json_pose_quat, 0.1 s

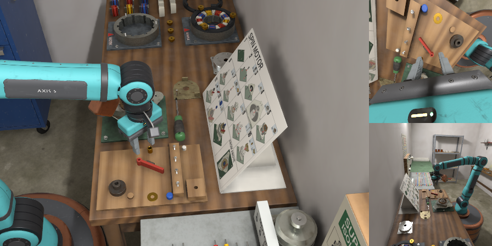R 460 -125 936, 1 1 -100, -97 -26 -1, 40. Camera 233 -841 1801, 30 62 -73, 89 -46 -1
{"arm": {"position": [0.460, -0.125, 0.936], "rotation": [0.006, -0.794, 0.608, 0.001], "gripper": 0.040}}

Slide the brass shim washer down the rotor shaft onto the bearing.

{"arm": {"position": [0.444, -0.185, 0.908], "rotation": [0.000, -0.793, 0.609, -0.001]}}
